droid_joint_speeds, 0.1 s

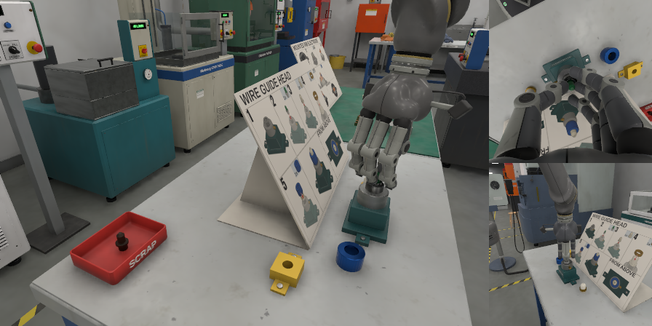R joints 64 24 -2 133 16 28 -111, 255 -338 966, 14 5 -99, 95 27 15, 8, tips 0 -15 175, 30 6 177, 0 17 179, -30 6 177. Torso joints 863. Base. Camera 671 30 1236, -33 -83 -46, -93 37 0

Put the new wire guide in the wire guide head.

[0.00, 0.00, 0.00, 0.00, 0.00, 0.00, 0.00, 0.92, 0.000, -0.011, 0.001, 0.000, 0.023, 0.000, 0.000, 0.014, -0.001, 0.000, 0.024, 0.000, 0.000, 0.000, 0.000, 0.00]
